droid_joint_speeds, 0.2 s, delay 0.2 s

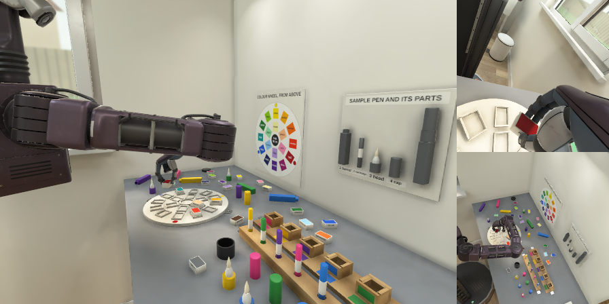R joints 78 41 -84 107 112 -69 -58, 396 -37 104, 1 0 -100, -48 88 0, 19, tips 13 22 104, 20 53 105, 5 54 105, -8 34 48, -18 34 43. Torso joints 619. Base. Camera -32 -690 349, 74 65 -19, 66 -75 -1

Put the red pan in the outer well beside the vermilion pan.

[-0.17, 0.35, -0.16, -0.02, 0.01, -0.06, -0.65, 0.94, 0.000, 0.000, 0.000, 0.000, 0.000, 0.000, 0.000, 0.000, 0.000, 0.000, 0.000, 0.000, 0.000, 0.000, 0.000, -0.001, 0.000, 0.000, 0.00]
